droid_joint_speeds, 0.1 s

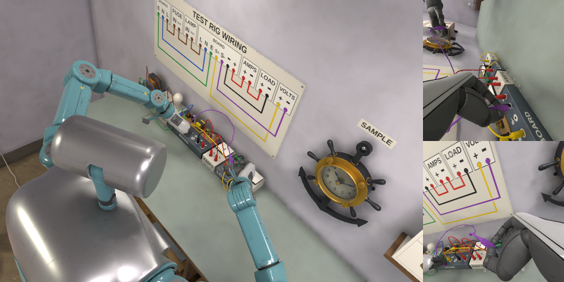R joints 66 32 -61 116 33 -57 113, 529 25 254, 11 86 -51, 98 -18 -9, 1, tips 18 35 106, 19 56 108, 6 45 65. L joints 115 57 -137 89 -24 20 65, 586 321 115, 55 8 -83, -15 99 -1, 1, tips 14 -34 124, 18 -55 126, 7 -45 62. Torso joints 296. Base. Camera -79 -393 1136, 52 44 -73, 75 -65 13

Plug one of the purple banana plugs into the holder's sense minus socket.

[-0.60, -0.29, -0.21, -0.17, -1.37, 0.07, 0.51, 1.00, 0.000, 0.000, 0.000, 0.000, 0.000, 0.000, 0.000, 0.000, 0.000, -0.43, -0.15, 0.50, -0.52, -0.11, 0.27, 0.02, 1.00, 0.000, 0.000, 0.000, 0.000, 0.000, 0.000, 0.000, 0.000, 0.000, -0.012, 0.000, 0.000, 0.00]
